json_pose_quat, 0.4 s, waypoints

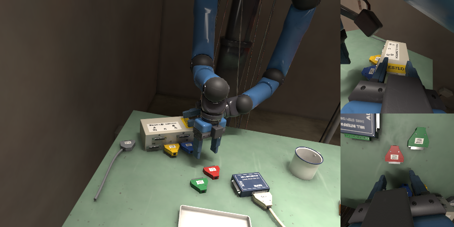R 633 -160 55, 7 3 -100, 58 -82 2, 65. L 499 -226 91, 33 -92 -23, -94 -33 0, 50. Camera 1300 -272 584, -86 -3 -51, -9 99 10
{"right": {"position": [0.633, -0.160, 0.055], "rotation": [0.004, -0.953, -0.302, -0.037], "gripper": 0.065}, "left": {"position": [0.499, -0.226, 0.091], "rotation": [0.357, 0.641, -0.453, 0.506], "gripper": 0.050}}

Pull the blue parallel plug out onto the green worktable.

{"right": {"position": [0.590, -0.196, 0.055], "rotation": [-0.004, -0.905, -0.425, 0.014]}, "left": {"position": [0.498, -0.226, 0.072], "rotation": [0.346, 0.654, -0.462, 0.489]}}
